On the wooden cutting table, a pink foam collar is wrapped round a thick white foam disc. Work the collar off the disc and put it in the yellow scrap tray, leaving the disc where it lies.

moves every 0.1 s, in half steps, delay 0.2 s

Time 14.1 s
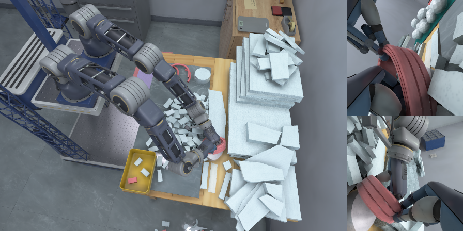C561 R538717323556583505547463580000t509533606i516544606m505538553r491535548e461631340 L545734333536589472464541584000t518463568i514460604m505463562r492466555e469649401

R498486501 L506436500
R498488501 L507434502t501500500
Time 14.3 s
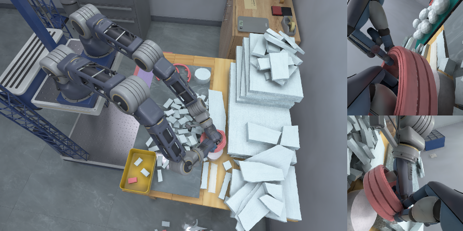C561 R538716324556583505547463580000t509534606i514545606m505538553r491536547e461630341 L546728333536589472464541584000t517463568i514460604m505463562r492466555e469645401

Rt504516495i502485494 L503454501
R498496501t504513497i502488496
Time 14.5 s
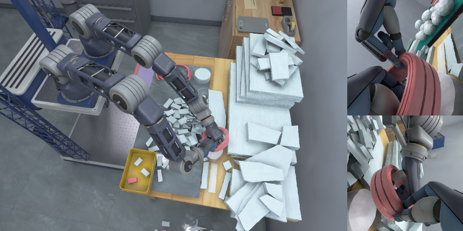C561 R538715324556583505547463580000t510534606i514545606m505538553r491536547e461629341 L547721333536589472464541584000t517463568i515460604m505463562r492466555e469639401

Rr500500501
Rm500499501 L498498501
